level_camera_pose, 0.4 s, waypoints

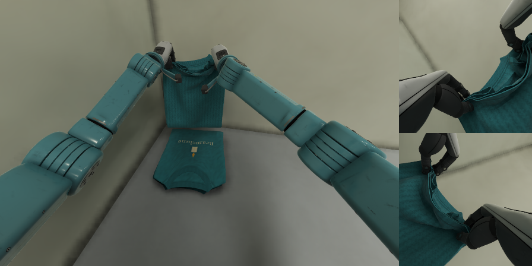R 78 186 650, 17 58 80, -26 -75 61, 1, tips 19 40 123, 21 58 126, 6 55 125. L -107 180 667, 10 62 78, -8 79 -61, 2, tips 13 -36 124, 21 -52 126, 1 -53 126. Base. Head 0 38. Camera 559, 0 62 79, 100 0 0
R519546413517558580474425561001t500500500i500500500m500500500 L473545417510562578492579439002t500500500i500500500m500500500 B500500500 E500500

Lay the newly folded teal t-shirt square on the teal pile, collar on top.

R520550417517553583473422556000t500530484i498474487m499488494 L474548421510557581493582443000t507463481i498524488m504513493
